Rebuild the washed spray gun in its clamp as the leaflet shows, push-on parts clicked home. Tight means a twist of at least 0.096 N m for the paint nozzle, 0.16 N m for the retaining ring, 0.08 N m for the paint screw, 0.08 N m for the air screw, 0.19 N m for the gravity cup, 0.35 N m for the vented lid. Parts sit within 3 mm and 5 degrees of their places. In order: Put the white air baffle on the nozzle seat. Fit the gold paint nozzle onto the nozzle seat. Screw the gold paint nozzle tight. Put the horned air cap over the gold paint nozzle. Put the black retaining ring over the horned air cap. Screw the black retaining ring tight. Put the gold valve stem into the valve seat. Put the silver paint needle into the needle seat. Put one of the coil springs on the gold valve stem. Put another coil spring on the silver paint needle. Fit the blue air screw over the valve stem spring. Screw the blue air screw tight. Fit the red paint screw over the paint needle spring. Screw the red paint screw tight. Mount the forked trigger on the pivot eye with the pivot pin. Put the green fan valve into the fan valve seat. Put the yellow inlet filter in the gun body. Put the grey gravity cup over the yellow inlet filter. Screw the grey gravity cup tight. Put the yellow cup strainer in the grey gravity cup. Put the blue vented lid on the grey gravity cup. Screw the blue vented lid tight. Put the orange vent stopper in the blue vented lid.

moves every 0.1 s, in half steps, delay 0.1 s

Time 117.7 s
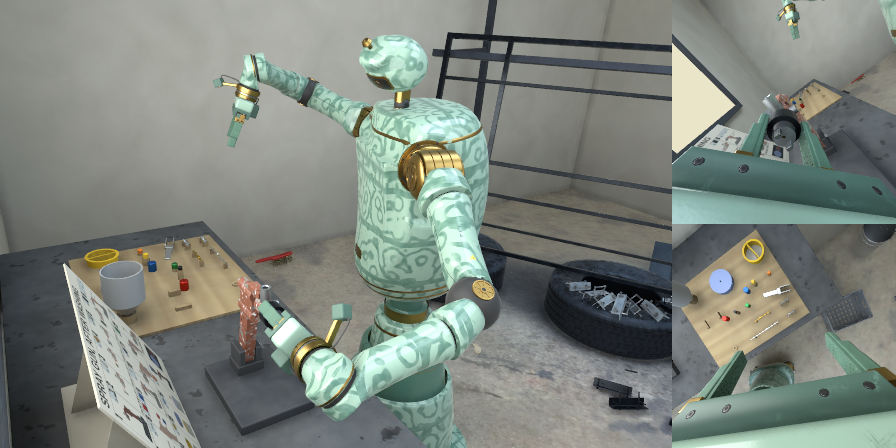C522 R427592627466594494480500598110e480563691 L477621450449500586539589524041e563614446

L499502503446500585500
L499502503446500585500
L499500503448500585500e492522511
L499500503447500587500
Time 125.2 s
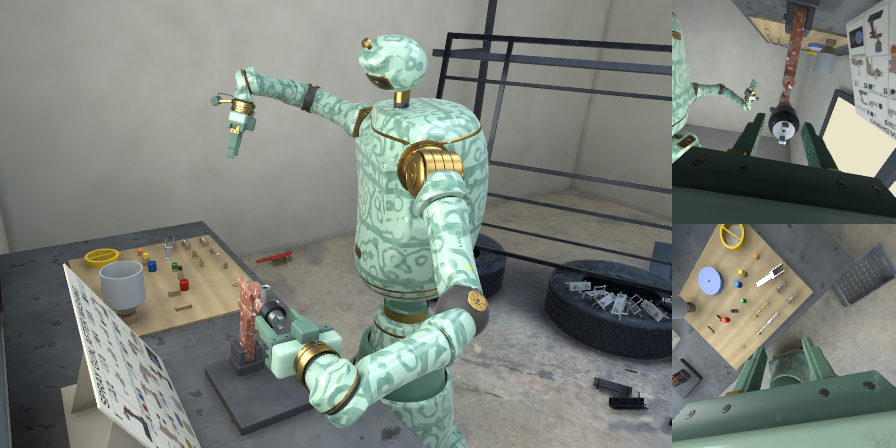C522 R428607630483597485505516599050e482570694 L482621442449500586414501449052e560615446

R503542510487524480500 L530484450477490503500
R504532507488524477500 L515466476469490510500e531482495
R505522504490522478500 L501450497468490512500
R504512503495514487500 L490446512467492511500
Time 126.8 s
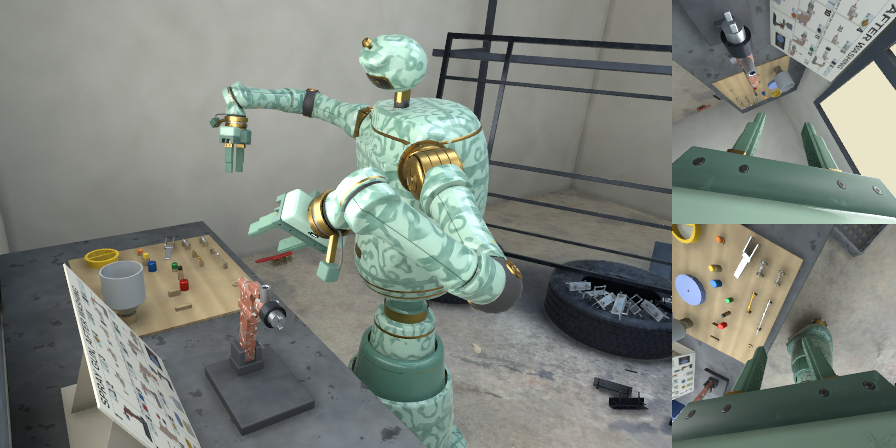C522 R429617631498597477531522592050e482572694 L474584451431554548429437469052e568597440

L483448527464502501500
L485452524464504501500
L488458520464506501500
L491466514465506498500
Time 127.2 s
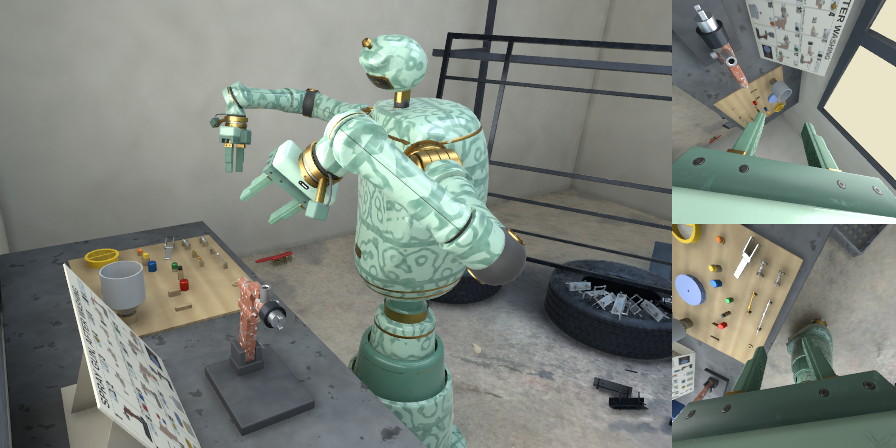C522 R429617631498597477531522592050e482572694 L471574457431565533429430489052e566581437

L495476507467504497500
L497486504479502500500
hold
hold
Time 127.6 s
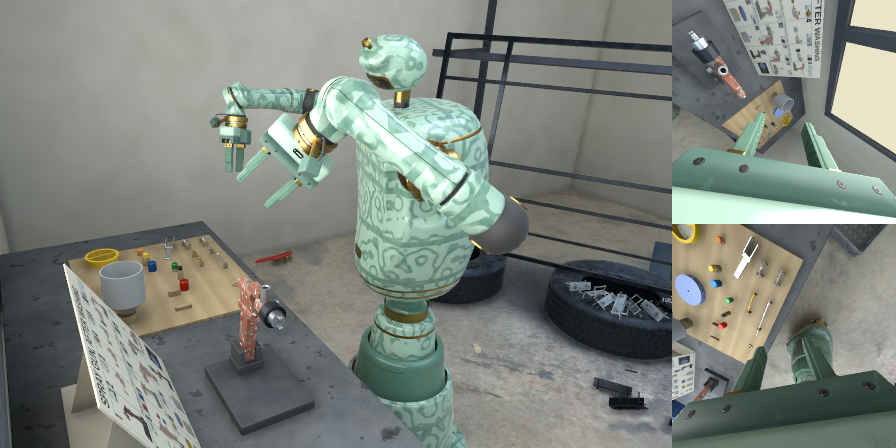C522 R429617632498597477531523592050e482572694 L470570459433571521428431505052e565573437

hold
B500500501
B501498509
B503493524
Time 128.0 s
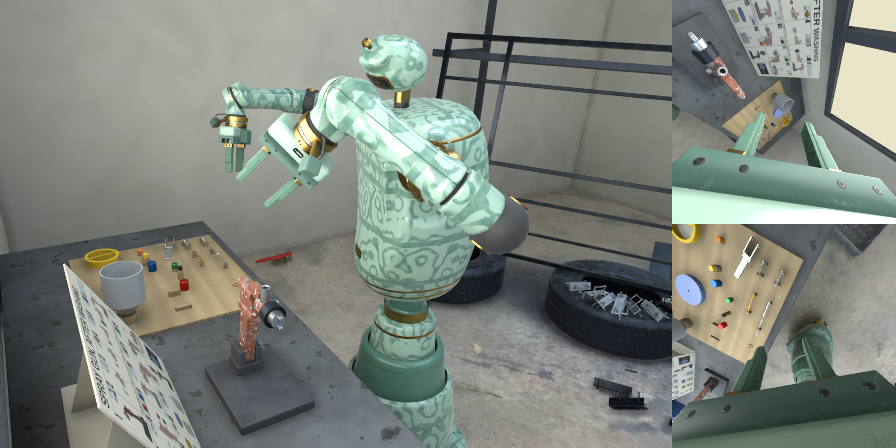C522 R429617631498597477531523592050e481572694 L470570458433571521428430504052e567573437

B505488540
B506485553
B507483562
B508482565
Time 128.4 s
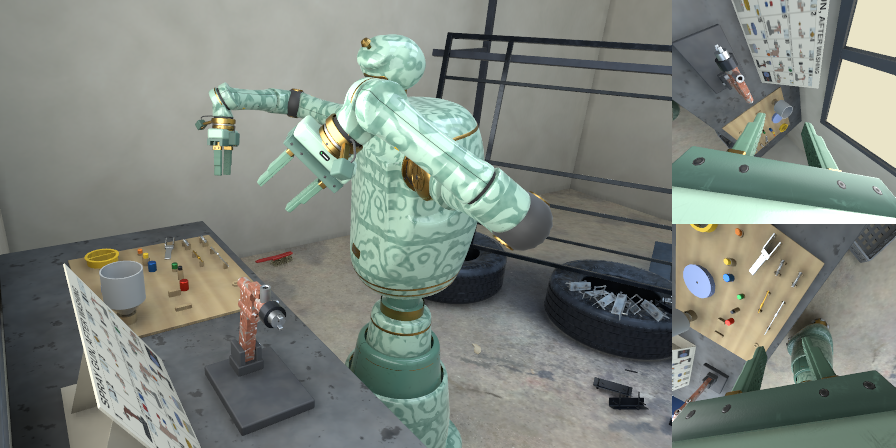C522 R419617618501597477518523596050e460572686 L483570453430571512428430495052e584573446

B508482564
B508484558
B506487547
B504491532
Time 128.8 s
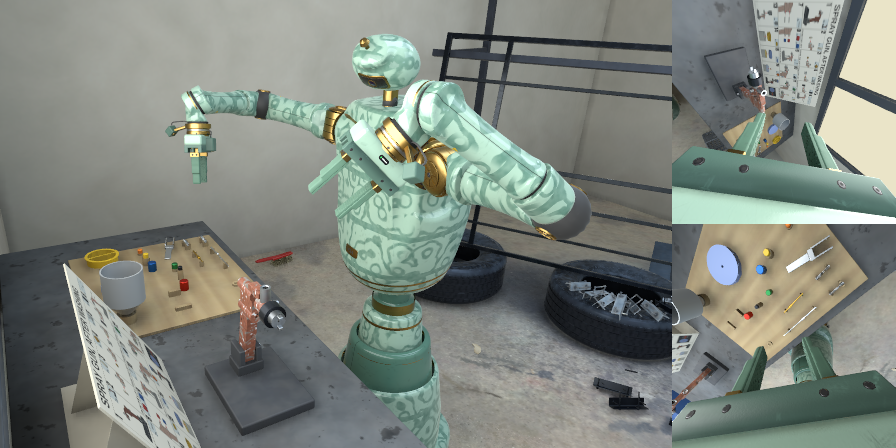C522 R409617598506597478500522597050e438572673 L502570447429571499431430482052e601573458

B502495516
hold
hold
hold
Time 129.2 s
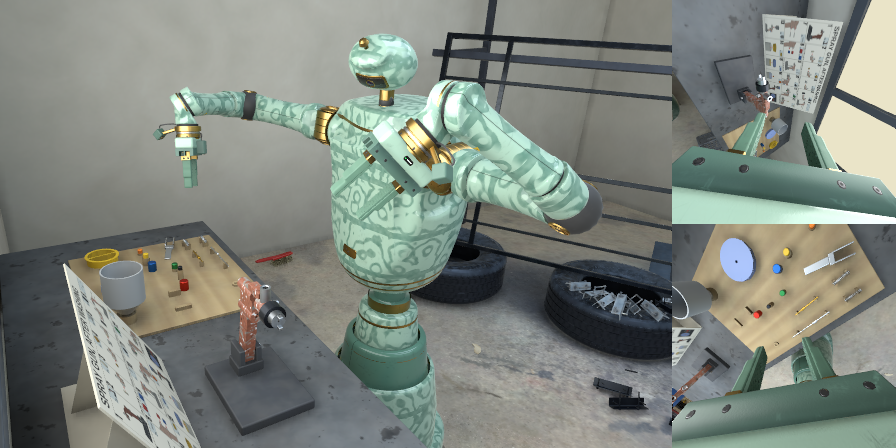C522 R407617593507597478496522597050e434572671 L507570447429571496432430479052e604573460

R499482498497510490500
R498468496494520480500
R497466495492522477500
R497472490491522475500
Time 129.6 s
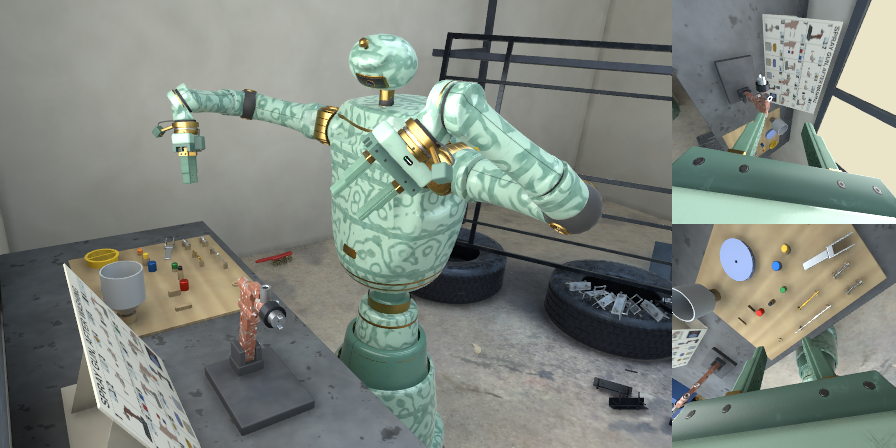C522 R406613593513596474508525597050e434571670 L507570447429571496431430479052e604573460

R496480488491522475500
R494488489492522477500
R495498491494524476500
R494510494494524476500
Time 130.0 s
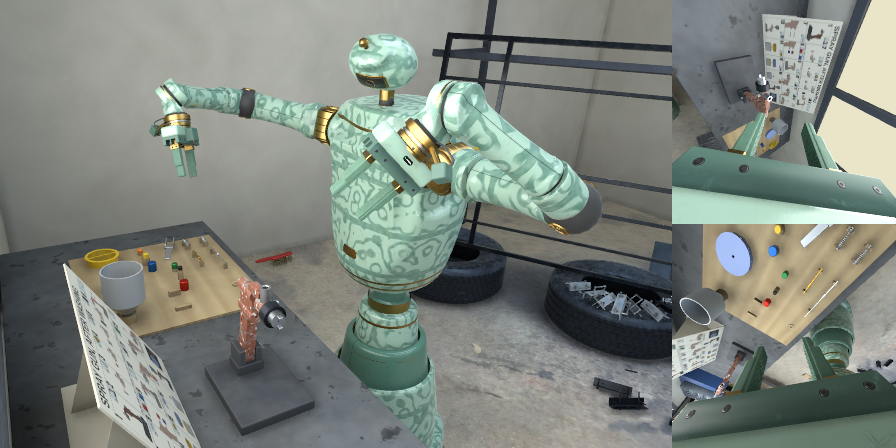C522 R405609590525590465529527592050e433571668 L507570446429571496431430479052e604573460

R496522500494522476500
R496532505492522477500
R497546511492522477500
R496558518494522476500
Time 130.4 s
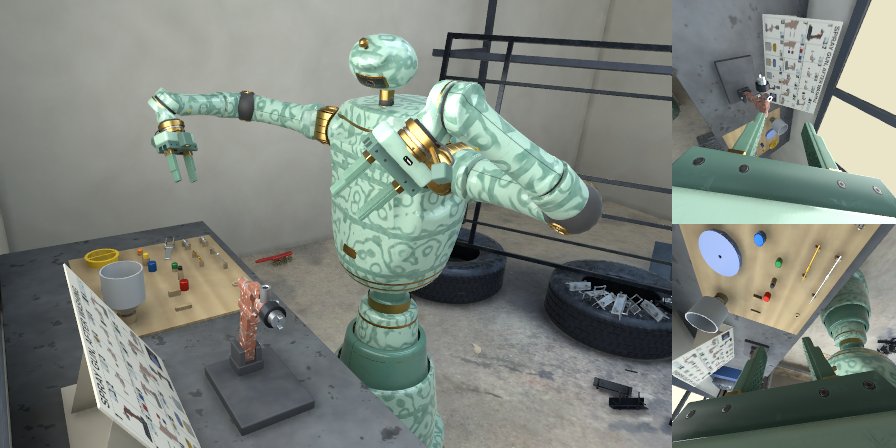C522 R404615590534583456549524584050e433575670 L507570446429571496431430479052e604573460

R499572523494522476500
R499586528492524477500
R500594530495524478500
R502596529496522480500
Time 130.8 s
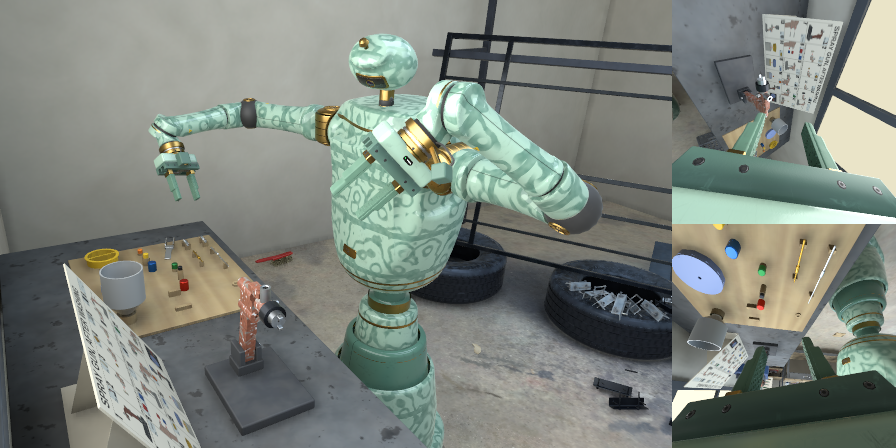C522 R404632596540574446567517572050e436582674 L507570446429571496431430479052e604573460

R501596524496522480500
R500596521499524480500
R500584513501522481500e503540494
R500566509502520483500e503542494
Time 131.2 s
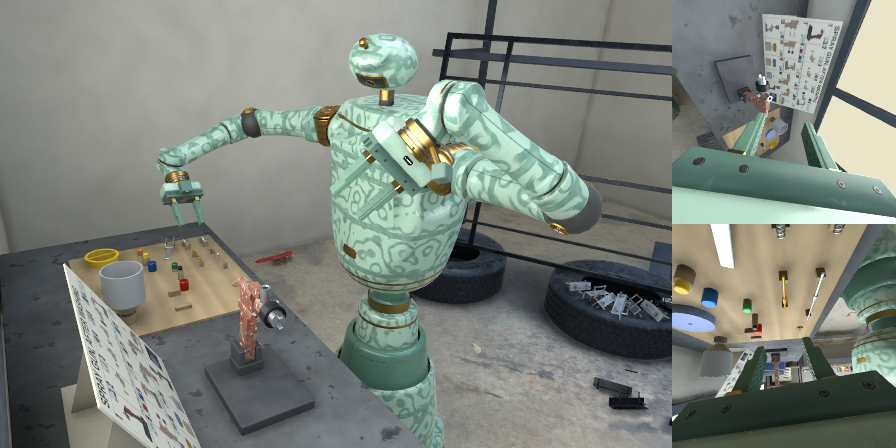C522 R404653600541566437580506559050e437590673 L507570447429571496431430479052e604573460

R500536504502512490500e506526499
R501512502
hold
hold
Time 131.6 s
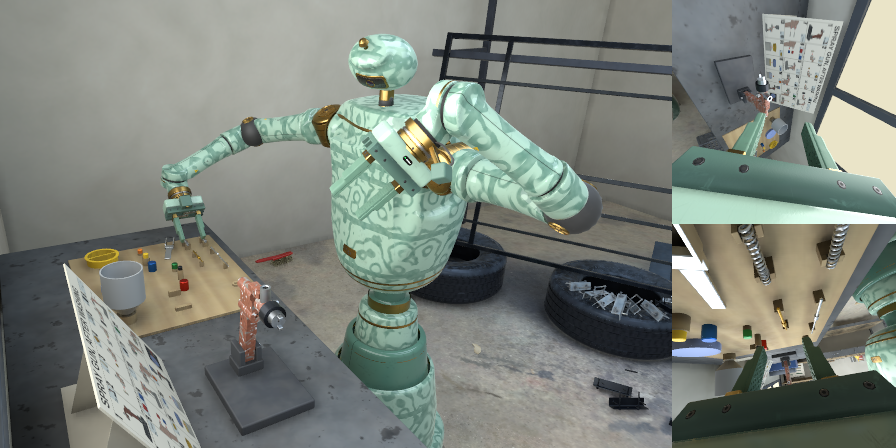C522 R404660601541564435585500553050e437594673 L507570447429571496431430479052e604573460

hold
hold
R500498500
R500496500
hold
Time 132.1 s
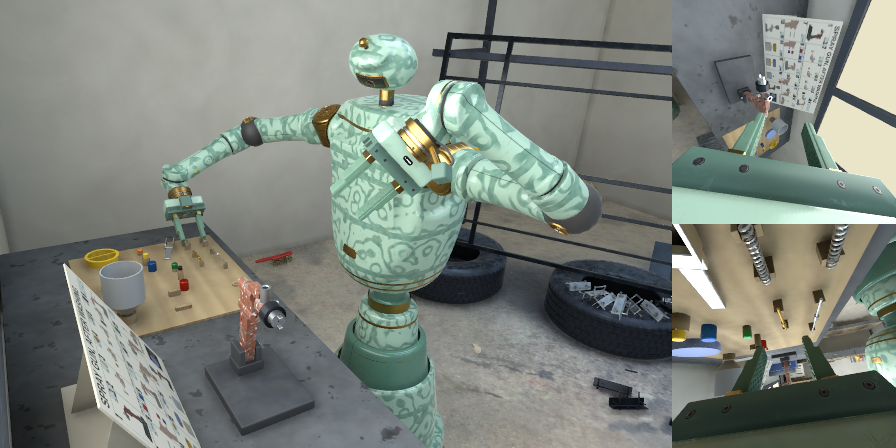C522 R404659601541564435585500553050e437593673 L507570447429571496431430479052e604573460

hold
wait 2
Re505516502
Re512528505
Re511530503
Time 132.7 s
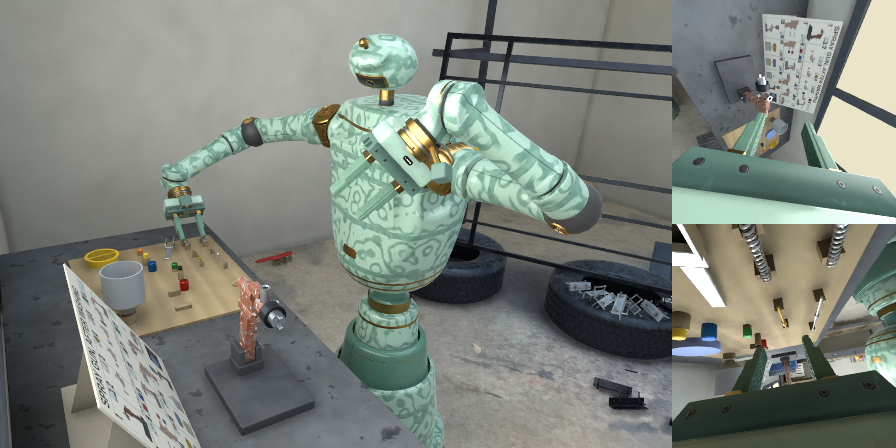C522 R404659601541564435585500553050e438596674 L507570446429571496432430479052e604573460

Re510530502
Re512530501
Re511532499
R502500499e512534496
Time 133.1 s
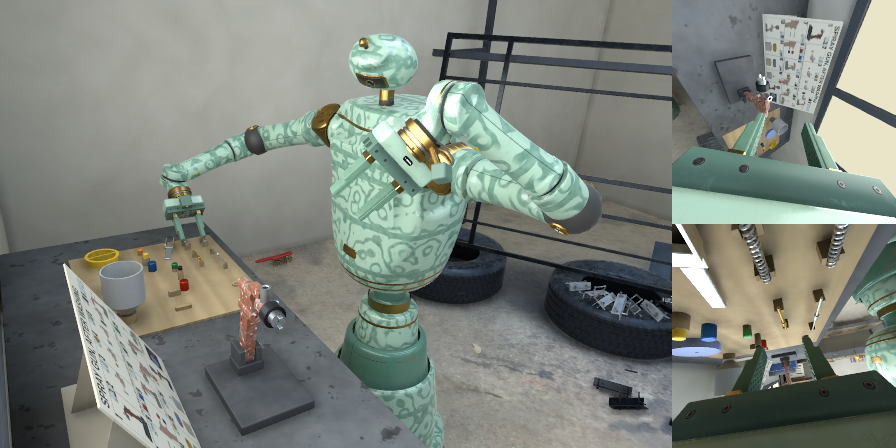C522 R404659601541564435585500553050e441603674 L507570446429571496431430479052e604573460

Re513536495
Re514538492
R500500500502500499500e514542488
Re515542485
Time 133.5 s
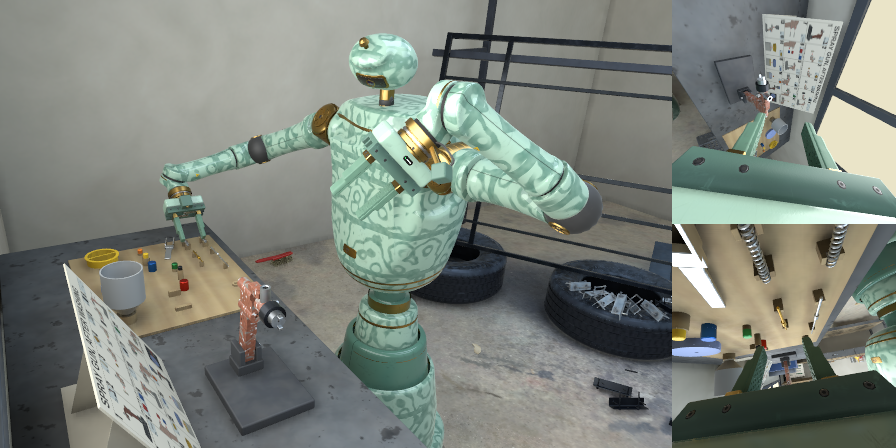C522 R404659601541564435585500553050e444611672 L507570447429571496431430479052e604573460

R502500499e516542483
Re516544480
Re515542476
hold
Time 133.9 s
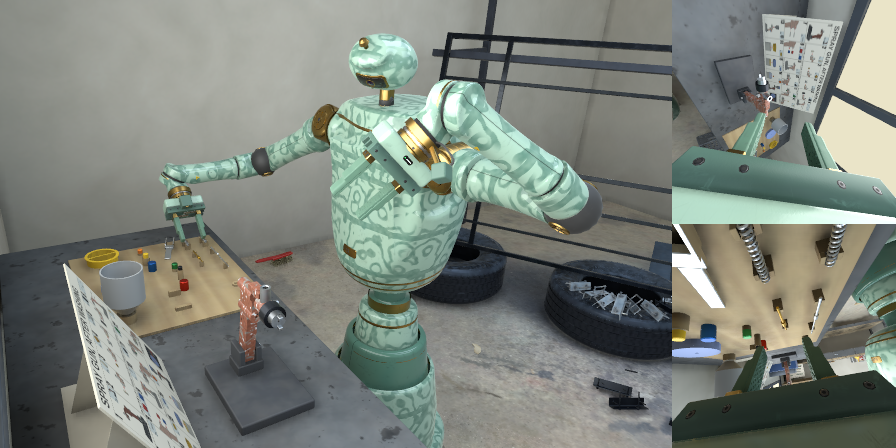C522 R404659601541564435585500553050e447621668 L507570447429571496431430479052e604573460

hold
R501500502
hold
hold
R504524500499500498470e506516490
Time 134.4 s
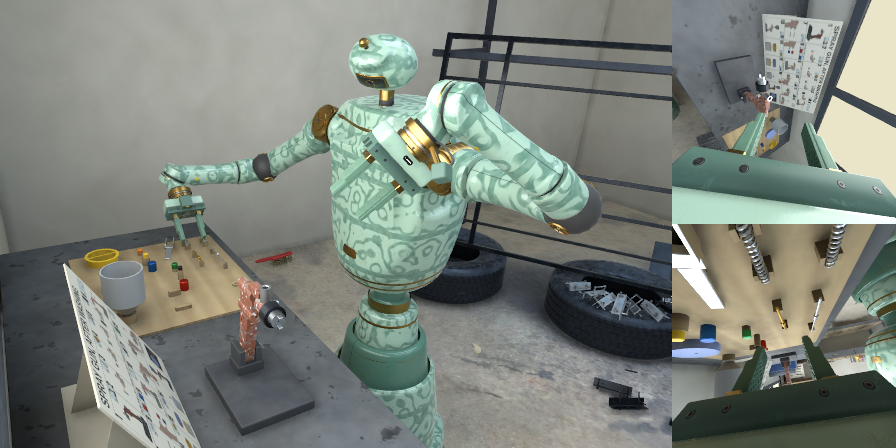C522 R404660601541564435585500553050e447621667 L507570447429571496431430479052e604573460

R509548500e511526483
R507548501
R503532501
R500522500
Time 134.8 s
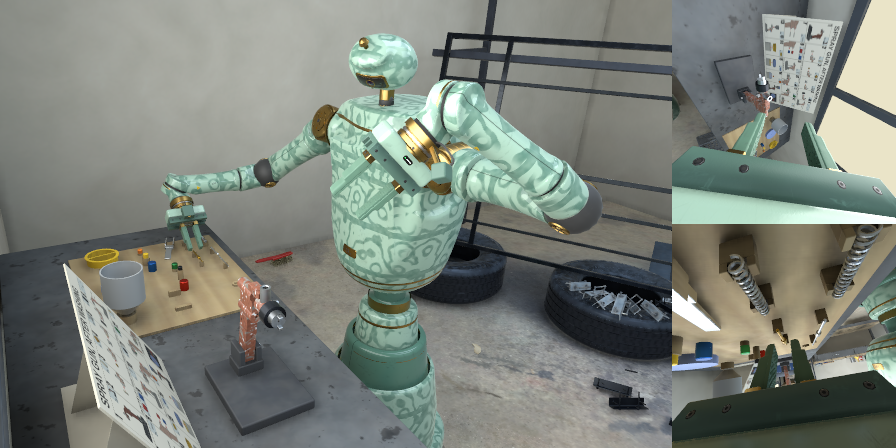C522 R406669601541564435585499553020e449626664 L507570447429571496431430479052e604573460

R500514500
R500506500502500499500
hold
hold
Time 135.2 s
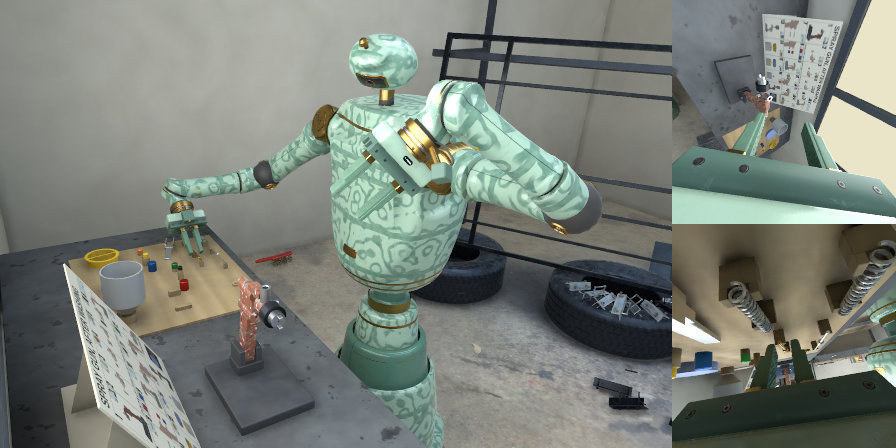C522 R405671601542564435585499553020e449626663 L507570447429571496431430479052e604573460

R500500500500500500480
hold
hold
hold
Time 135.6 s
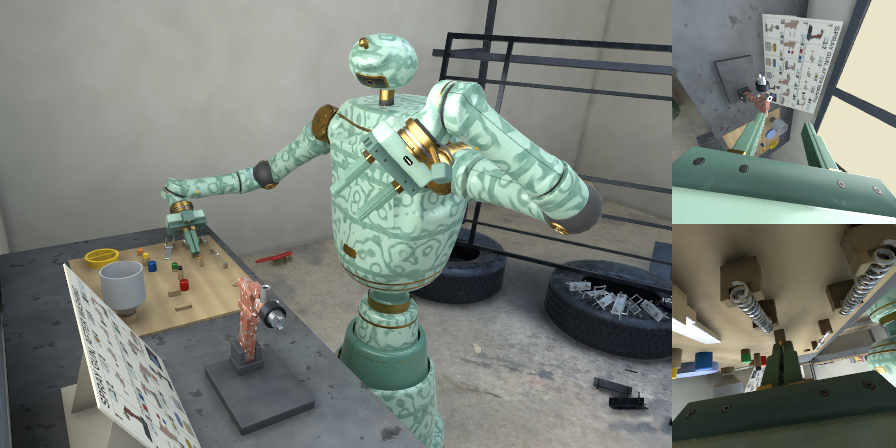C522 R405671601542564435585499553003e449626663 L507570447429571496431430479052e604573460

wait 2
R501490502
R503482501
R502472499
R503462496
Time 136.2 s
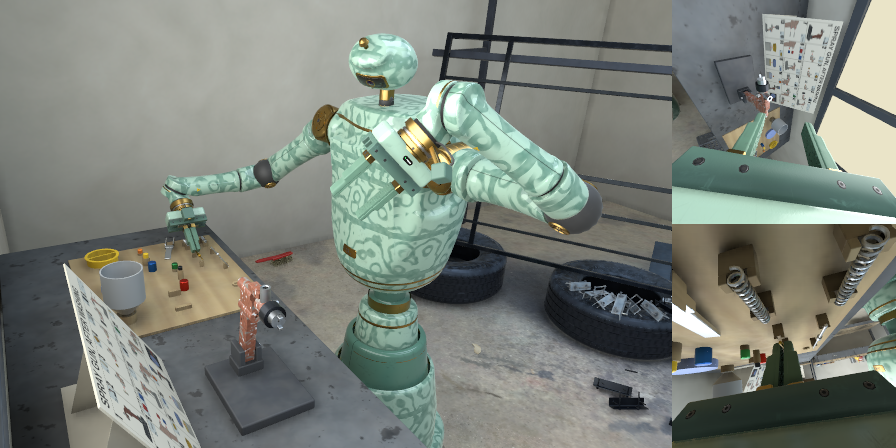C522 R406667601542564435585499553003e449625665 L507570447429571496431430479052e604573460

R509446475
R520440448
R528442429e493502488
R532448420498500501500e491510475
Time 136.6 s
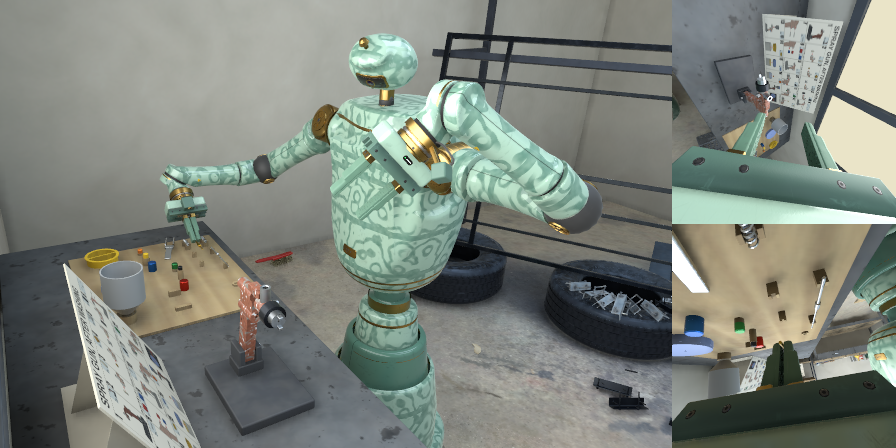C522 R409655591541564436585499553003e447623665 L507570447429571496431430479052e604573460

R534456411e489510467
R535462409e487510459
R535468409e486512453
R535472409e488514448
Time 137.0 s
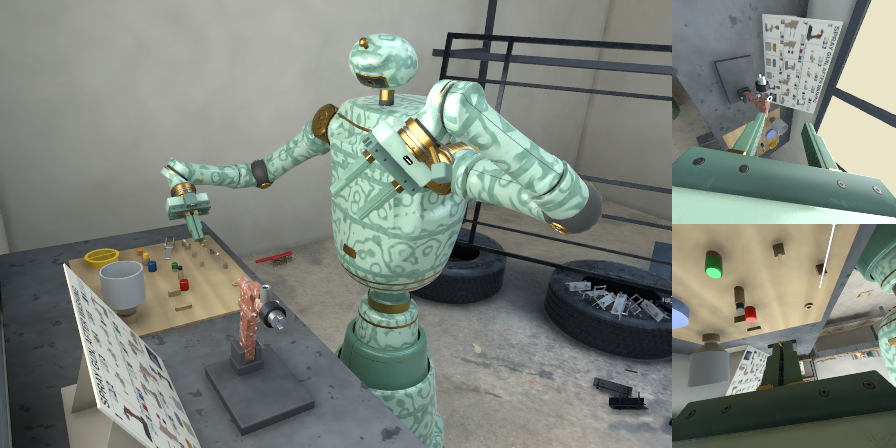C522 R417647571541564436584499554003e444625656 L507570447429571496431430479052e604573460

R536474406e490512442
R537478408e489510438
R537480408e492510434
R538482405e494510429
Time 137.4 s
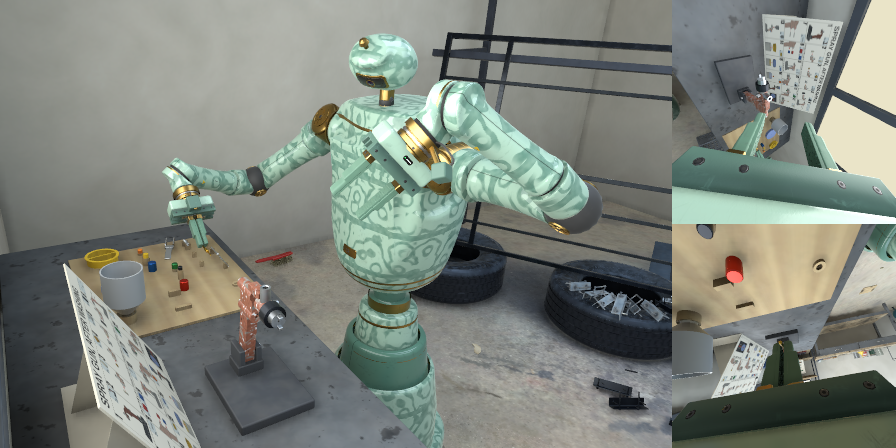C522 R425642550541564436584499554003e442627642 L507570447429571496431430479052e604573460

R538484405e497506427
R539484407e501504425
R541486406e504502423
R541488406e508498421
